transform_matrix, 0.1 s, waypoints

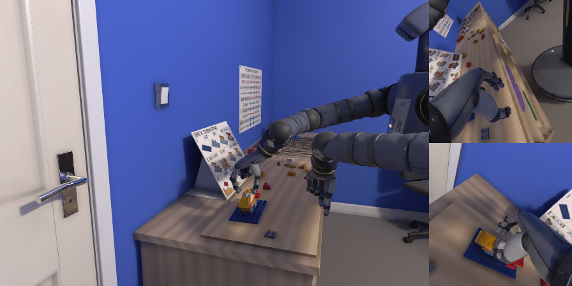R 597 126 108, 0 -1 -100, 99 -14 0, 35, tips 14 22 125, 24 72 126, 7 72 125, -10 43 56, -22 42 51. L 360 211 101, 0 0 -100, 7 100 0, 46, tips 15 -16 124, 23 -77 126, 6 -77 125, -10 -41 66, -22 -39 59. Base. Camera 496 1068 440, 21 -96 -18, -98 -21 -1
right matrix: 0.137 0.991 0.002 0.597 0.991 -0.137 -0.006 0.126 -0.005 0.003 -1.000 0.108; gripper: 0.035; thumb: 0.014 0.022 0.125; index: 0.024 0.072 0.126; middle: 0.007 0.072 0.125; ring: -0.010 0.043 0.056; little: -0.022 0.042 0.051
left matrix: -0.997 0.072 0.000 0.360 0.072 0.997 -0.001 0.211 0.000 -0.001 -1.000 0.101; gripper: 0.046; thumb: 0.015 -0.016 0.124; index: 0.023 -0.077 0.126; middle: 0.006 -0.077 0.125; ring: -0.010 -0.041 0.066; little: -0.022 -0.039 0.059
base: 0.000 0.000 0.000

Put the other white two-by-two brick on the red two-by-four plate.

right matrix: 0.136 0.991 0.001 0.587 0.991 -0.136 -0.006 0.079 -0.005 0.002 -1.000 0.133; gripper: 0.052; thumb: 0.015 0.012 0.124; index: 0.024 0.080 0.126; middle: 0.007 0.080 0.125; ring: -0.010 0.041 0.062; little: -0.022 0.041 0.055
left matrix: -0.998 0.067 0.003 0.361 0.067 0.998 -0.001 0.210 -0.003 -0.001 -1.000 0.102; index: 0.024 -0.078 0.125
base: 0.001 0.000 0.001
